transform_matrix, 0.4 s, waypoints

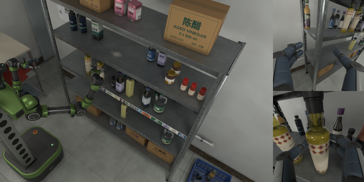R 710 -390 1136, 93 30 -21, 30 -95 0, 51, tips 0 -34 144, 12 35 146, -12 34 146. L 508 232 977, 84 -53 -9, -53 -85 0, 82, tips 0 50 145, 12 -49 147, -12 -49 146. Base. Camera -385 -1367 2442, 59 31 -74, 54 -84 8
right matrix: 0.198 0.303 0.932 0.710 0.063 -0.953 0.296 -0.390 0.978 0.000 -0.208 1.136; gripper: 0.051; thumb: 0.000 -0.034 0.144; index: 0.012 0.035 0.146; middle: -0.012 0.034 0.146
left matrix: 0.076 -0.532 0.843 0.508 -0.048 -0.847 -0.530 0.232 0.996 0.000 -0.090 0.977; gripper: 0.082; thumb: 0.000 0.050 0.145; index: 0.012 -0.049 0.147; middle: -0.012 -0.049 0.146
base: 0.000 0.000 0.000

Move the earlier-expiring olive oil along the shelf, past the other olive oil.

right matrix: 0.191 0.317 0.929 0.610 0.065 -0.948 0.310 -0.401 0.979 0.001 -0.202 1.144; gripper: 0.037; thumb: 0.000 0.004 0.129; index: 0.012 0.002 0.135; middle: -0.012 0.001 0.135
left matrix: 0.075 -0.532 0.843 0.507 -0.047 -0.847 -0.530 0.232 0.996 0.000 -0.089 0.977; gripper: 0.081; middle: -0.012 -0.050 0.146
